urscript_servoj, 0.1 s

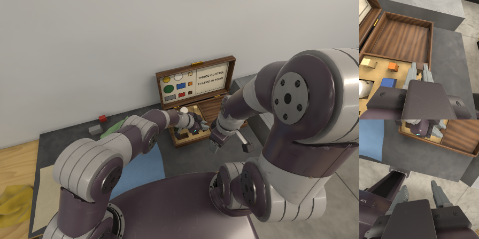R joints 12 -13 21 145 -1 27 -41, 232 -226 256, 1 -1 -100, 50 -87 1, 61. L joints -40 43 70 29 88 32 -122, 411 -254 79, 6 -73 -68, -100 -8 0, 17. Torso joints 834. Base. Head -14 57. Camera 9 -19 836, 52 -13 -84, -25 -97 0
servoj([0.2036, -0.2320, 0.3632, 2.5365, -0.0100, 0.4650, -0.7173]) # right
rq_move(89) # right
servoj([-0.6903, 0.7429, 1.2248, 0.4992, 1.5307, 0.5573, -2.1319]) # left
rq_move(209) # left
set_torso([0.834])
set_base([0.000, 0.000, 0.0000])
set_head([-0.2500, 0.9998])

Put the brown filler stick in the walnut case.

servoj([-0.6844, 0.7515, 1.2217, 0.4954, 1.5281, 0.5611, -2.1347]) # left
rq_move(221) # left
set_base([0.000, 0.000, 0.0001])
